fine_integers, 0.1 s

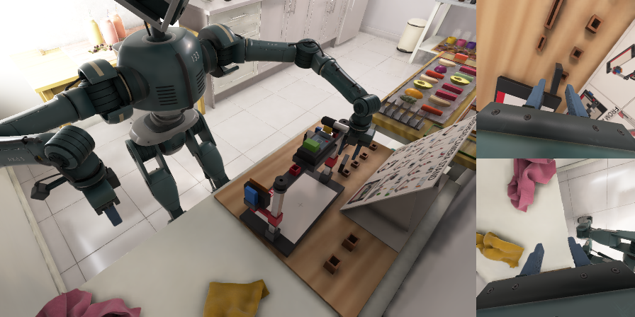R 350 -370 1017, 0 0 -100, -100 0 0, 48. L 566 381 870, 1 0 -100, 97 26 1, 40. Base. Camera 803 -380 1544, -52 47 -71, 67 74 0
34981,-36985,101723,22200,-22212,3,4826,56554,38130,87002,19039,24900,88,3953,0,0,0

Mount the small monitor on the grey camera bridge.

34974,-36983,101694,22200,-22212,2,4826,56554,38130,86502,19031,24905,90,3953,0,-3,1
